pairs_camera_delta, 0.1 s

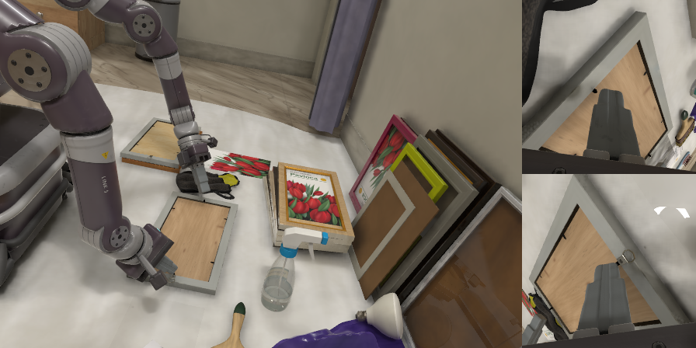R -196 196 830, 27 47 84, -60 77 -24, 0. L -164 42 1119, 29 96 -5, 60 -22 -77, 0. Camera 655, 18 -86 -48

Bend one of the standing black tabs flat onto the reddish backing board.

R: position x=+1 y=+7 z=+4 | L: position x=+0 y=+7 z=+6 grip=+1
